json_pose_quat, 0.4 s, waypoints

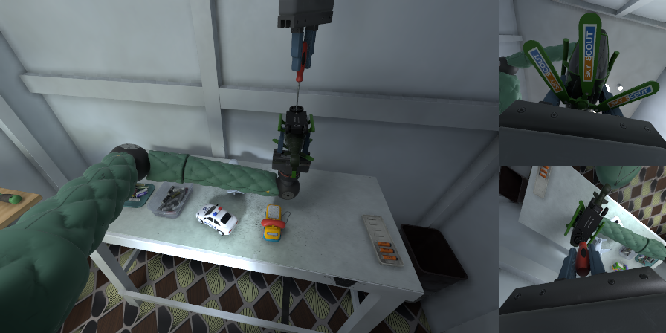R 670 -20 569, -1 -6 -100, -70 72 -4, 22. L 650 -29 398, 0 1 100, -1 100 -1, 57. Base. Head 9 39. Camera 148 14 684, 76 13 -64, 16 -99 0
{"right": {"position": [0.670, -0.020, 0.569], "rotation": [0.014, 0.376, -0.926, 0.026], "gripper": 0.022}, "left": {"position": [0.650, -0.029, 0.398], "rotation": [1.000, -0.003, -0.001, 0.005], "gripper": 0.057}, "base": [0.000, 0.000, 0.000], "head": [0.165, 0.681]}

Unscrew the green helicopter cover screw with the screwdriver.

{"right": {"position": [0.670, -0.018, 0.569], "rotation": [0.000, -0.080, -0.996, 0.030], "gripper": 0.000}, "left": {"position": [0.651, -0.029, 0.399], "gripper": 0.047}}
